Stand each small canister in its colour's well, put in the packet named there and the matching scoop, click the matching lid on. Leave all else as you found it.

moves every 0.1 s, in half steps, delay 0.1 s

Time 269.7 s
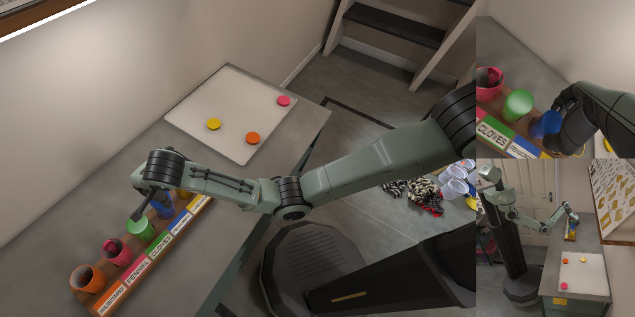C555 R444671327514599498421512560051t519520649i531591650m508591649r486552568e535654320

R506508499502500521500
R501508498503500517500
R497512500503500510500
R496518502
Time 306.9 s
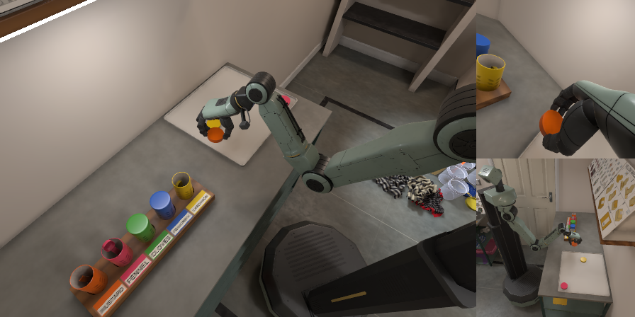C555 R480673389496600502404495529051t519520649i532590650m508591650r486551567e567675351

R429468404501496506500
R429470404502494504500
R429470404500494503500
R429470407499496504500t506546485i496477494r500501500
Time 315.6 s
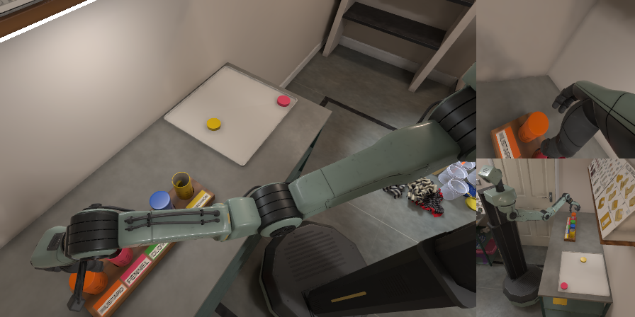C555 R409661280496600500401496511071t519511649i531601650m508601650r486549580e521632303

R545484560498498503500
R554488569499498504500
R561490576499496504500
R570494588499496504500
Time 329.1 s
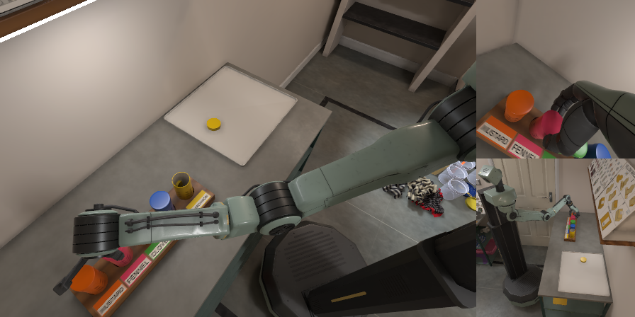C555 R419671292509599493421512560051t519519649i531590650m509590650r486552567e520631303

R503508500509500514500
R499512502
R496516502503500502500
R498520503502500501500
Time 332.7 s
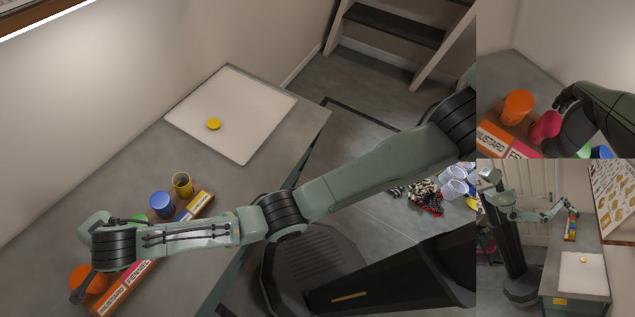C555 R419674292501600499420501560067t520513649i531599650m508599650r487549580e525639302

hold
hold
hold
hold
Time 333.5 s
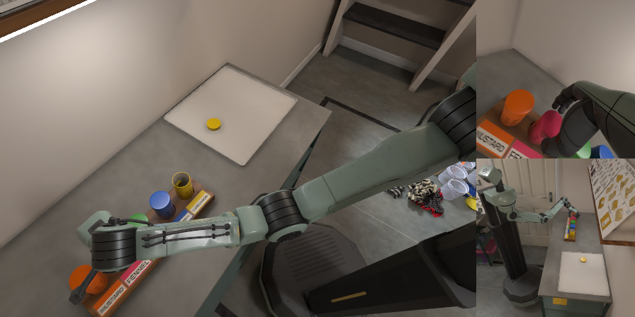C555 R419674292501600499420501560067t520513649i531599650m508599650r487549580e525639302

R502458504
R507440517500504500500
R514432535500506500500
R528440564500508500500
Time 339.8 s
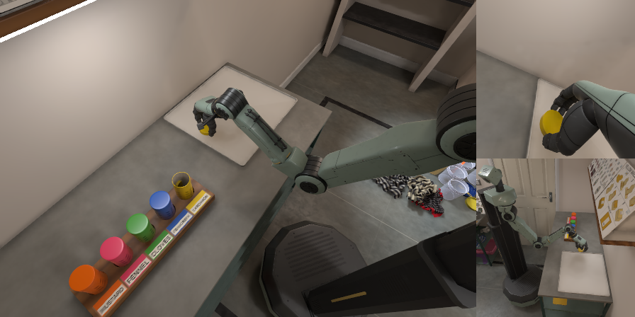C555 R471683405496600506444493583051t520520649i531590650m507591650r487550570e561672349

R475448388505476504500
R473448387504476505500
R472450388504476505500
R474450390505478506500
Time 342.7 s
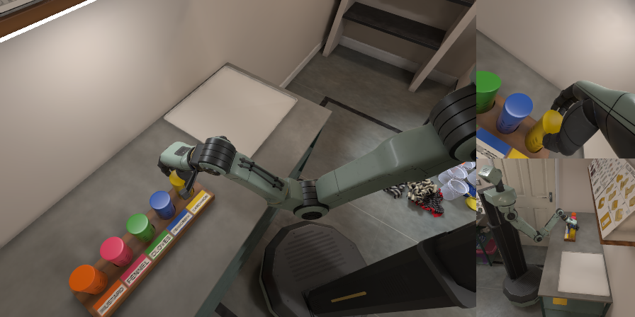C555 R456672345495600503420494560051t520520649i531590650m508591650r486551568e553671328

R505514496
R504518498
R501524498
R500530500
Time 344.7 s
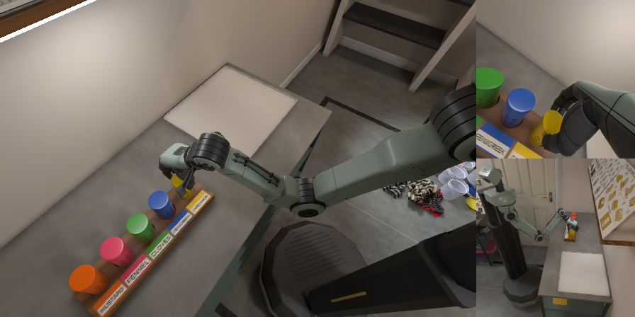C555 R457674344500600499420500560054t520518649i531590650m508592650r486551568e552669328

Rt500501500i500501500m500501499
Rt500499500i500503500m500503500
Rt500494500i500507500m500507500r500499503
Rt500493499i500508500m500509500r500499506
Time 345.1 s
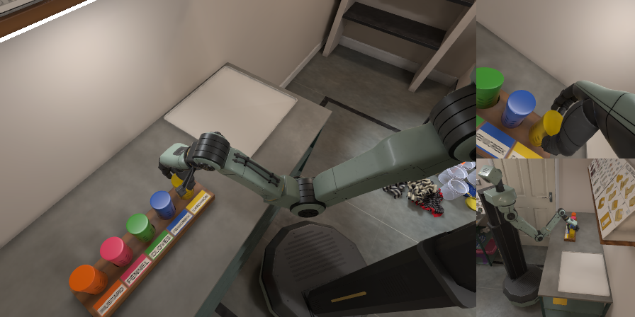C555 R457674344500600499420500560057t520517649i531593650m508594650r486551568e552669328

Rt500496500i500505500m500505500r500498508
Rt499500500i500501500m500501500r500499507
Rm500498500r500499505
Rt500502500m500498500r500500503
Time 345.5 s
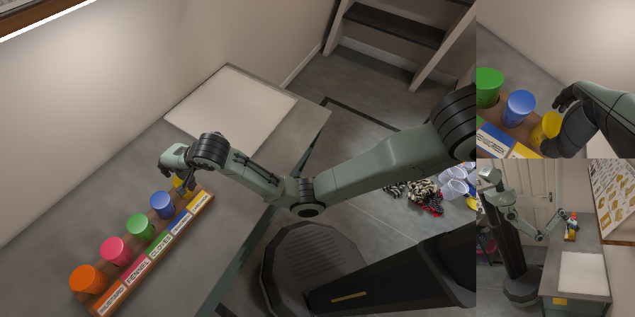C555 R457674344500600499420500560070t520511649i531600650m508601650r487548576e552669328

Rr500500502
Rt500501500
R500496500t500498500i500502500m500502500
R502480501t500495500i500506500m500505500
R504462501500500503500t500491500i500509500m500508500
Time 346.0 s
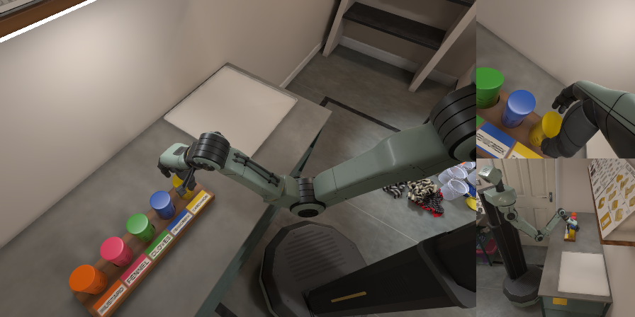C555 R457674344500600499420500560068t519513649i531600650m508600650r487548580e551669328

R516444499501502513500t500490500i500510500m500510500
R532436496504502522500t500489500i500510500m500511500
R555446493504502528500t500490500i500510500m500510500
R573462491504500532500t500493500i500506500
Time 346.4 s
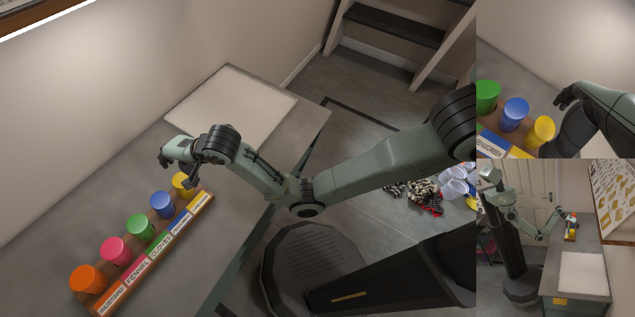C555 R460662344490600501421492561092t519501649i531612650m508612650r487548580e552670328

R583474491504500535500
R586482490505500534500
R579488490504498528500
R556494494503498517500
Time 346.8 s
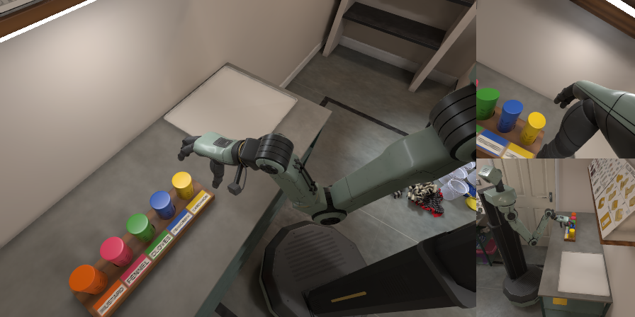C555 R476655342465594504426469560105t519494649i531618650m508618650r487548580e573680326

R535498496500500507500
R514500498
hold
hold
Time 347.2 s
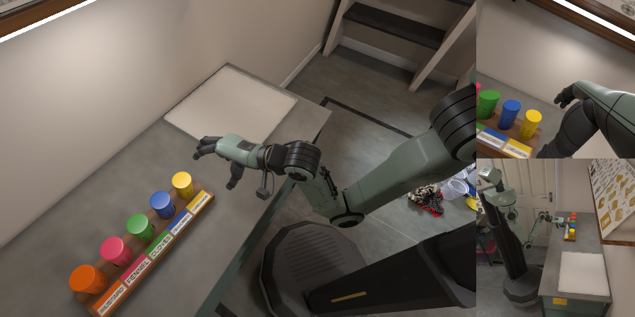C555 R485654341457590505429462559105t519494649i531618650m508618650r487548580e585684326

hold
hold
hold
hold
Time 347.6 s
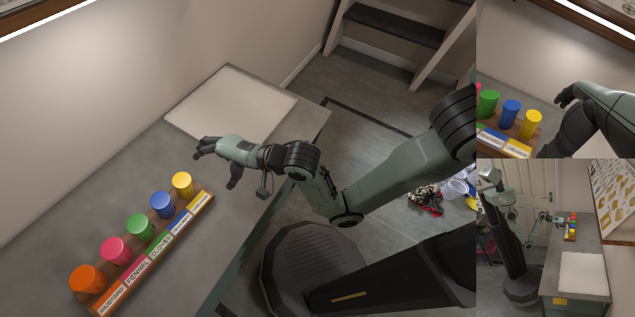C555 R485654341457590505429463559105t519494649i531618650m508618650r487548580e584684326

hold
hold
hold
hold
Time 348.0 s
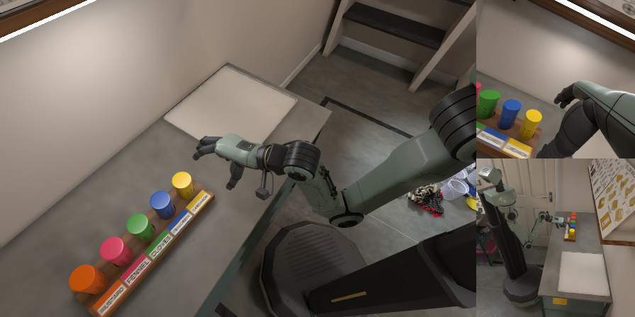C555 R485654341457590505429463559105t519494649i531618650m508618650r487548580e584684326

done
